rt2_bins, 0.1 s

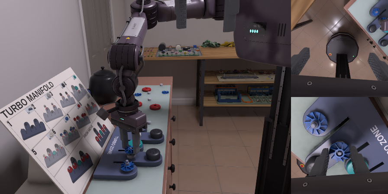R 547 -163 58, 0 0 -100, 25 -97 0, 39. L 505 87 436, 0 0 -100, 0 -100 0, 110. Camera 861 425 475, -51 -79 -35, -83 56 -5

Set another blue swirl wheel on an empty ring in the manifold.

0 128 128 124 127 128 128 176 128 128 128 128 128 128 0
